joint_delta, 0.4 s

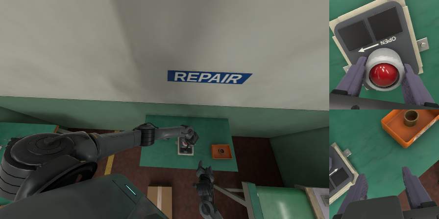R joints 5 49 -77 101 33 -41 55, 342 -227 121, 64 3 -77, 5 -100 0, 60. L joints 33 -8 -60 35 -41 -52 93, 413 -40 51, 0 0 -100, -3 100 0, 58. Torso joints 693. Base. Camera 208 35 1003, 33 24 -91, 59 -80 0

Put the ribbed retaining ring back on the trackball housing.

L570482331446428637160491 B500500500
